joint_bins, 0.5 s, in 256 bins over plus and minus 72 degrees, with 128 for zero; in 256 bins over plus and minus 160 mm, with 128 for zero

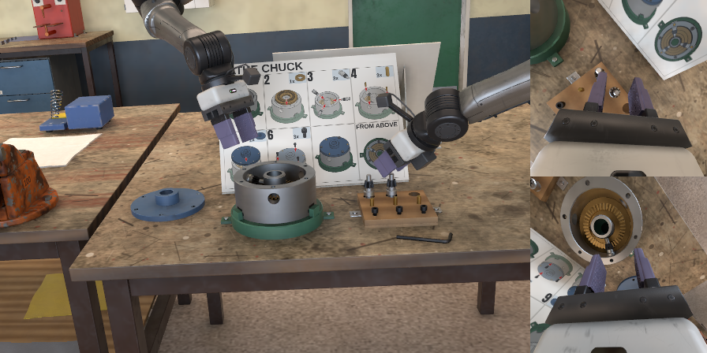R joints 56 52 -85 111 -110 55 -26, 447 -187 172, 9 38 -92, 99 -13 4, 46. L joints 56 40 -113 111 -97 23 -50, 272 55 86, -24 -68 -69, -95 32 0, 36. Torso joints 518. Base. Camera 1381 438 499, -80 -49 -34, -50 86 -7

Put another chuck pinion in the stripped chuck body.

128 128 128 128 128 128 128 124 128 127 126 125 130 126 125 0 128 128 128 128
